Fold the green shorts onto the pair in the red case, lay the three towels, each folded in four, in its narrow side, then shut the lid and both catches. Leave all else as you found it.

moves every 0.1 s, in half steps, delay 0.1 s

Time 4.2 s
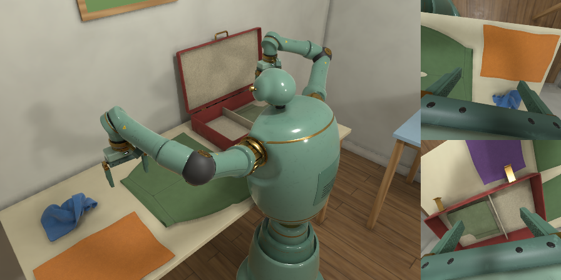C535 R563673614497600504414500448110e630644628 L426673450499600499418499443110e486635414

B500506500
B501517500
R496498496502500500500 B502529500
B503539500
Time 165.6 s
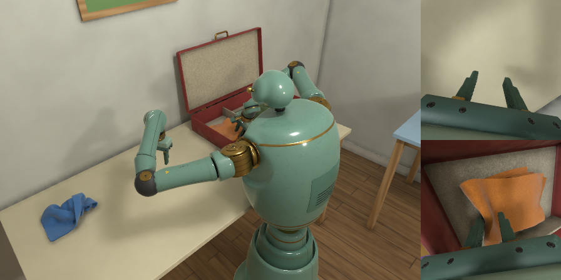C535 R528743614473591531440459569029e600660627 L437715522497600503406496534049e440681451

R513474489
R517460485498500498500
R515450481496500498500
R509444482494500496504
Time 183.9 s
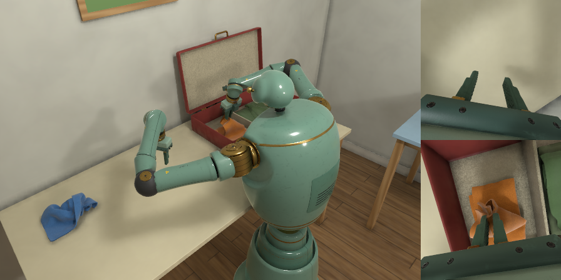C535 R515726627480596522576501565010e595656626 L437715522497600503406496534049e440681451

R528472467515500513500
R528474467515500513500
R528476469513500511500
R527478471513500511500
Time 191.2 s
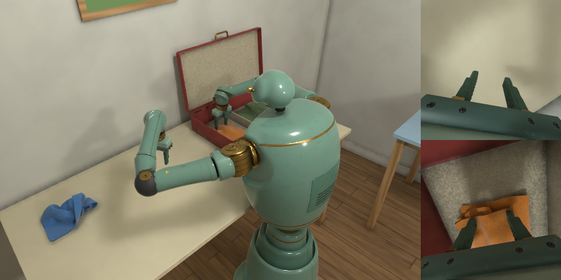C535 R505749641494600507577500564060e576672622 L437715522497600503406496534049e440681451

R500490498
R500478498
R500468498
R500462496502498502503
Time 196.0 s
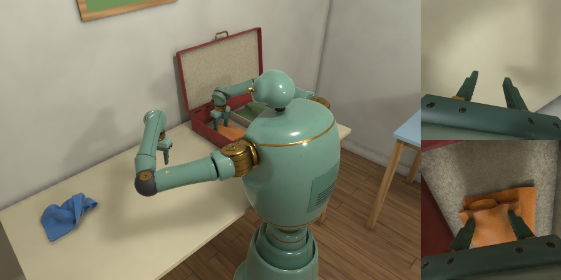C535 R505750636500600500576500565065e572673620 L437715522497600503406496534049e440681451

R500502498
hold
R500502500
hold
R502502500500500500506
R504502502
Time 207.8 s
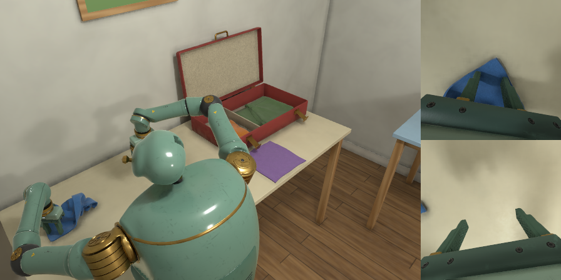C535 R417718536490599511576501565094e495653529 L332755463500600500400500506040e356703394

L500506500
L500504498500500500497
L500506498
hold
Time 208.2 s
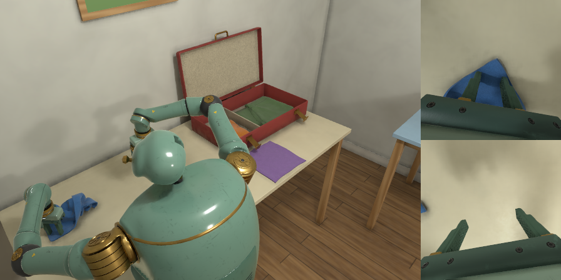C535 R417718535490599511576501565094e495653529 L332756463500600501400500506037e356703394

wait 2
L500506498
L500506498498500500503
hold
L500506498500500500492
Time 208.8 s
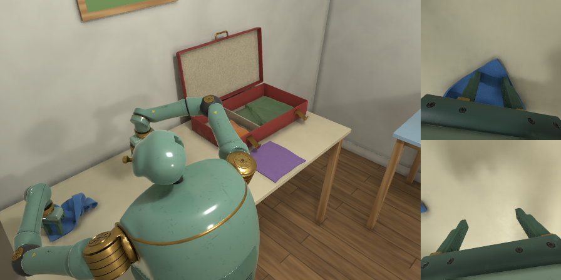C535 R417718535490599511576501565094e495653529 L332756463500600500400500506040e357703394

L500506498500500500490
hold
L500506498500500500503
L500506498500500500497
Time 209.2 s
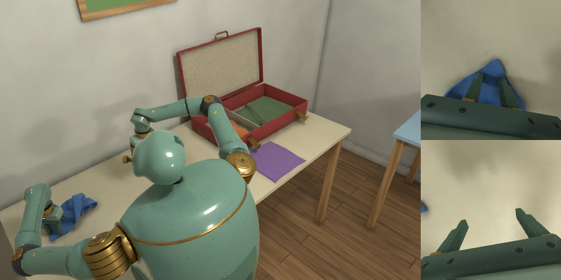C535 R417718535490599511576501565094e495653529 L332756463500600500400500506031e356703394

hold
hold
hold
L500506498498500500492
hold
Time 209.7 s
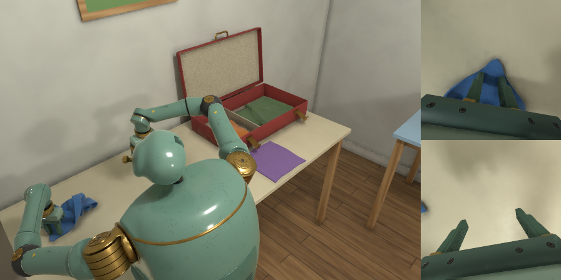C535 R417718535490599511576501565094e495653529 L332756463500600501400500506021e356703394

hold
hold
L500506498500500500494
hold
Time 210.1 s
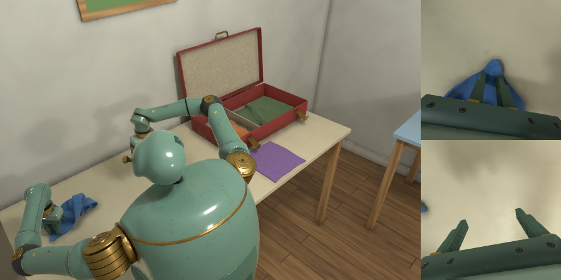C535 R417718535490599511576501565094e495653529 L332756463500600500400500506015e356703395

hold
hold
L500506498500500500494
hold
hold
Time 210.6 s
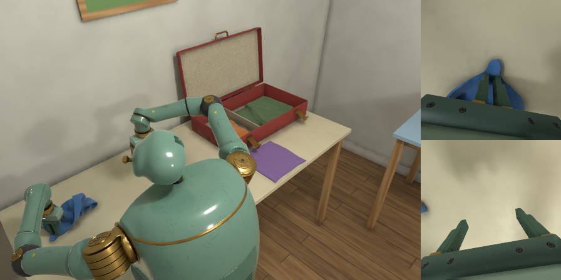C535 R417718535490599511576501565094e495653529 L332756463500600501400500506010e356703394

hold
L500506498498500500497
hold
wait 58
R506500500500502500500 L500496500
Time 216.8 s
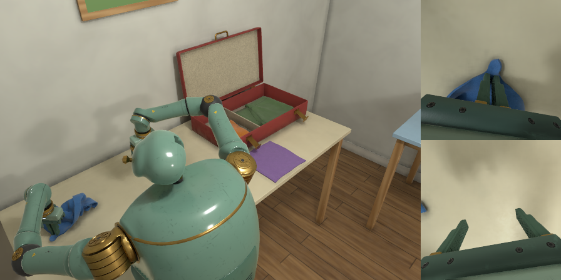C535 R417718535490599511576501565094e495653529 L332756463500600500400500506005e356703394

R512498499500506500497 L502484500
R516498499498508500500 L504472502
R520498499498508500500 L504466502500500500495
R520498499498508502500 L504464504
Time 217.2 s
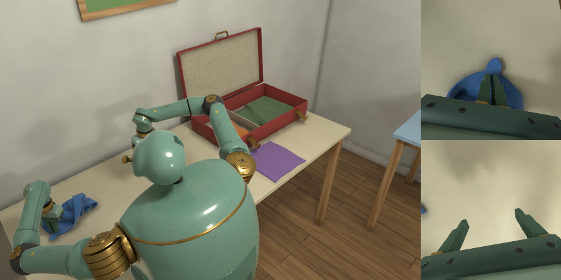C535 R420718535490599511579501562091e497652529 L333752463500600500400500506004e356702395

R522498501500510502496 L504462504
R524498499500510500500 L506458504
R524498497498510500500 L508456506
R526498499498512500500 L510454506
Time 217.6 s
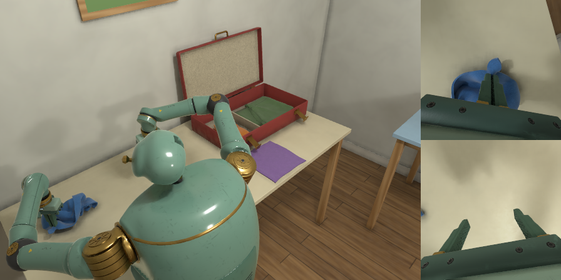C535 R425717535490599511583502556087e501652531 L334743464500600500400500506002e355697395

R528498499498512500496 L510452506
R530498499498512500500 L510450506
R530498499498514500500 L512448509
R530498499498514500500 L514448509
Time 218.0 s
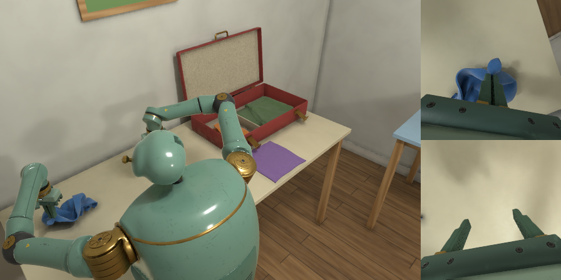C535 R431717536491599510588503547083e507652531 L336732466500600500400500506002e353692396

R530498499498514502495 L516446509
R532498498496514502500 L520444509
R532498498496514500497 L522444507
R532498500498514500500 L524444507
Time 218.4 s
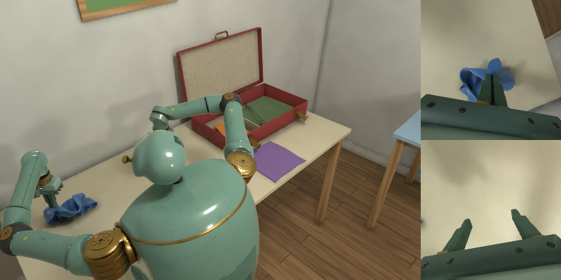C535 R438717536491599509593505537075e514652532 L340720468500600500400500506002e353684399

R532498500498514500500 L526444507
R534498498498514500500 L530442507
R534498500498514500495 L532444506
R532498500498514500500 L536444506
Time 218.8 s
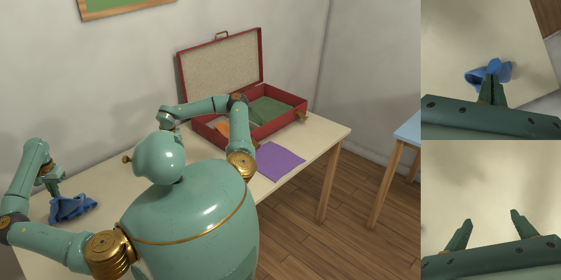C535 R445717536492599509596506527070e521653532 L346708469500600500400500506002e353675400

R530498497498514500500 L536446506500500500500
R530498497498514500500 L536448506
R530498499498512502496 L538448506
R530498499498512502500 L538450504
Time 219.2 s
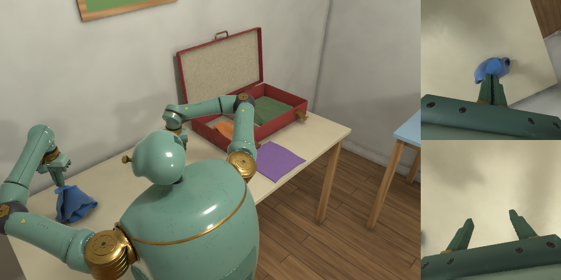C535 R452716536492599508598506516066e528654532 L354696471500600500400500506002e354665402

R528498499498512500500 L538452504
R526498499498512500500 L538456504
R526498499498512500496 L536458504
R524498499498510500500 L536460504
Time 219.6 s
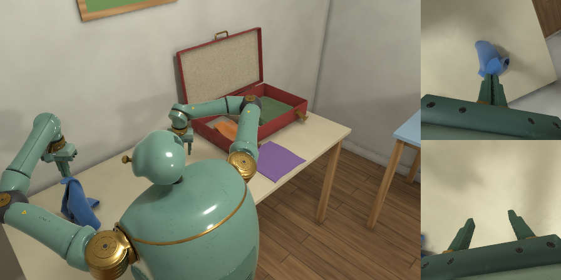C535 R458716536492599507599507507062e534655531 L362686472500600500400500506002e356656404

R522498499498510500500 L534462504
R520498499498508500500 L532464504
R518498499500508500500 L530468503
R516498499500508500500 L528470501
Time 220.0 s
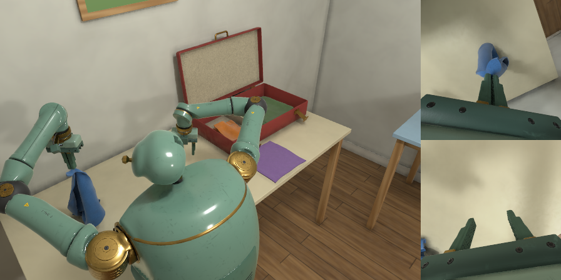C535 R463716536492599507600508500062e539656530 L370678473500600499400500506002e359649406

R514498499498506500497 L524476501
L514486501
hold
R500500500
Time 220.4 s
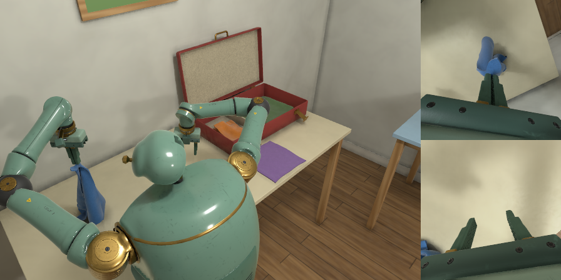C535 R465715536492600506600508496059e542657529 L374674473500600499400500506002e362644407

hold
hold
hold
hold
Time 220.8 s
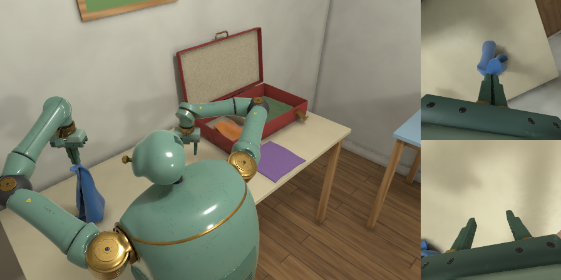C535 R465715536493600506600508496059e542657529 L374674473500600499400500506002e362644407

hold
hold
hold
hold
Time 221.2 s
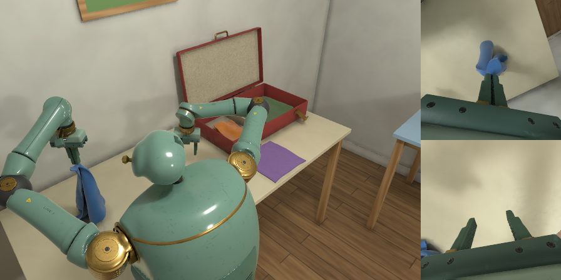C535 R465715536493600506600508496059e542657529 L374674473500600499400500506002e362644407

hold
hold
hold
hold
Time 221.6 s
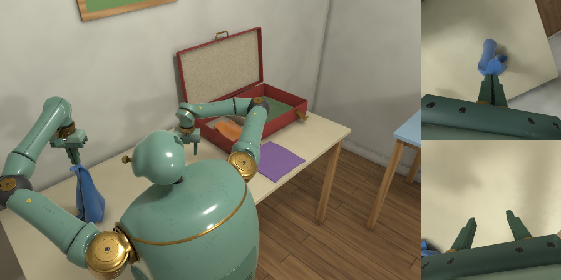C535 R465715536493600506600508496059e542657529 L374674473500600499400500506002e362644407

hold
hold
hold
hold
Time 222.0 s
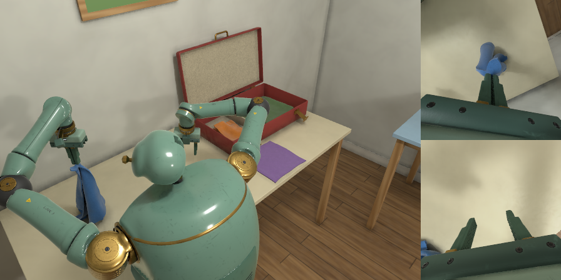C535 R465715536493600506600508496059e542657529 L374674473500600499400500506002e362644407

hold
hold
hold
hold
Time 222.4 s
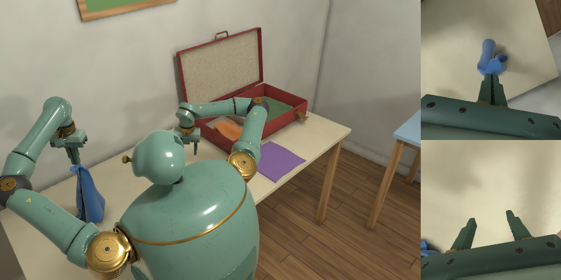C535 R465715536493600506600508496059e542657529 L374674473500600499400500506002e362644407

hold
hold
hold
hold
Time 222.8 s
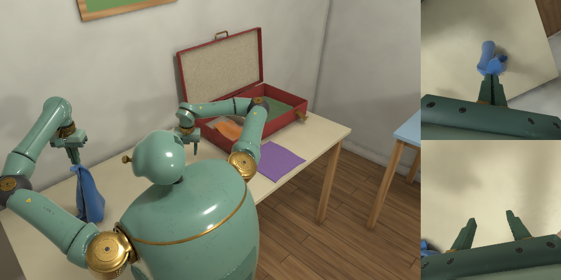C535 R465715536493600506600508496059e542657529 L374674473500600499400500506002e362644407

hold
hold
hold
hold
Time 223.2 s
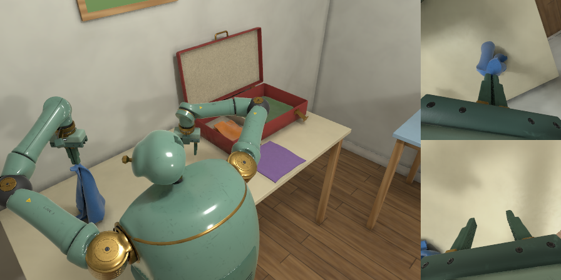C535 R465715536493600506600508496059e542657529 L374674473500600499400500506002e362644407

hold
hold
hold
hold
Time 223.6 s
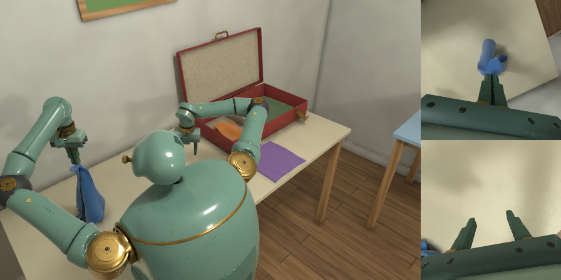C535 R465715536493600506600508496059e542657529 L374674473500600499400500506002e362644407

hold
hold
hold
hold
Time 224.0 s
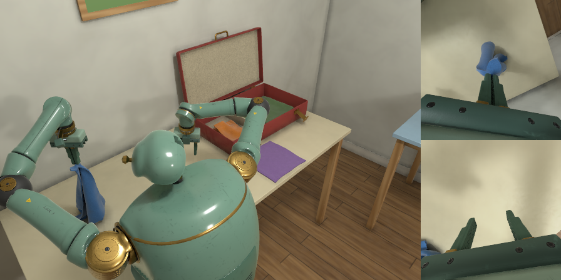C535 R465715536493600506600508496059e542657529 L374674473500600499400500506002e362644407

hold
hold
hold
hold
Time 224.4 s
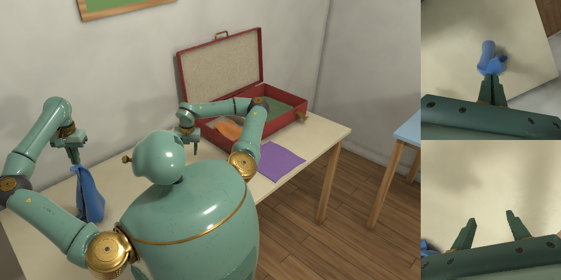C535 R465715536493600506600508496059e542657529 L374674473500600499400500506002e362644407

hold
hold
hold
hold
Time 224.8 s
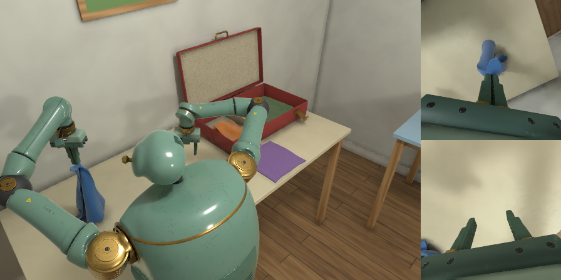C535 R465716536493600506600508496059e542657529 L374674473500600499400500506002e362644407

hold
hold
hold
hold
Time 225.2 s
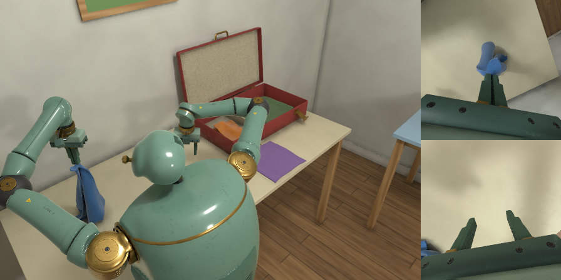C535 R465716536493600506600508496059e542657529 L374674473500600499400500506002e362644407

hold
R502496498 L500496500
R502490498e502494498 L502488498502500500500e504482494
R502480498e502490498 L502478498e511464489
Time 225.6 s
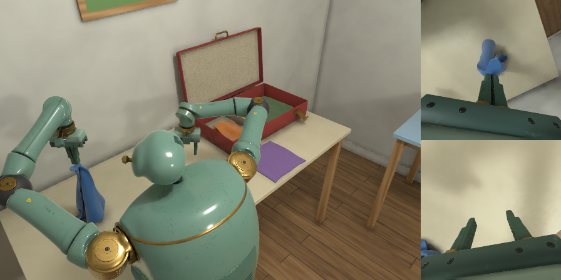C535 R465715536493600506600508496059e542657529 L373673473500600499400500506002e362644407

R502470498502500500500e502484496 L502470496e513456489
R500462500e502478496 L502462498e516450491
R500454498e500472494 L502454498e518446493
R502454498e502470494 L502454498e518450495
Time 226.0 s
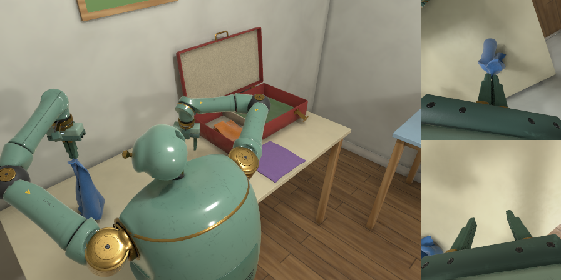C535 R465707536492599507600508496059e542653529 L374666473500600500400500506002e365634405

R500462500e502470494 L500460500e514458497
R500462500e500468494 L500462500500500502500e512458497
R500458500e502464494 L500456498e514454497
R500460498e502464494 L502458498e512456497
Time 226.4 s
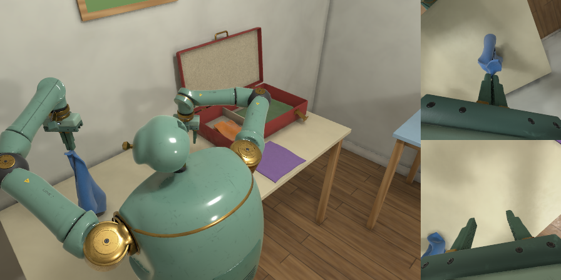C535 R465698536493599507600508496059e542647527 L374656473499600500400499506002e368624404

R500458498e502462494 L500458498e512456497
R500454500e502460494 L500456500e514454499
R500458500e502462494 L500458500e512458499
R500464500e500466494 L500462500e510462498
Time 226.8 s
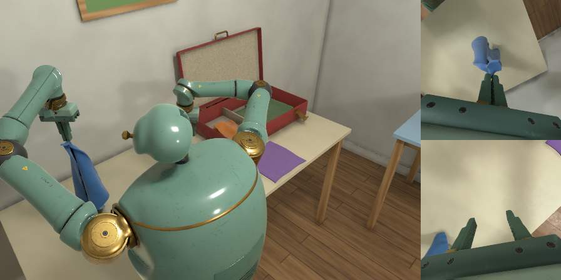C535 R465688535492599507600508496059e542638526 L374647473499600500400499506002e371614403

R500460500e500466494 L500460500e510460498
R500458500e502462494 L500458500e512456499
R502460500e502462494 L502460498e510460498
R502462500e502466496 L500462498e508464498
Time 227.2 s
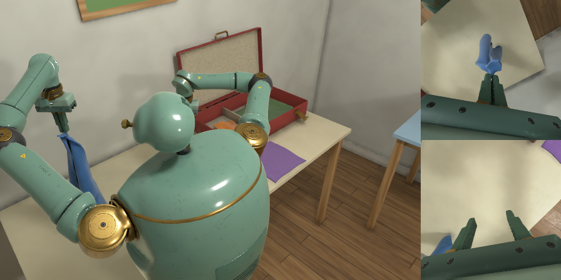C535 R465680536492599507600508496059e542630525 L374638473499600500400499506002e374605403

R500464500e500468496 L500464500e508464500
R498462500e500466496 L500462500e508462500
R500462498e500464496 L500462500e508462500
R500462498e500466496 L500462500e508462500
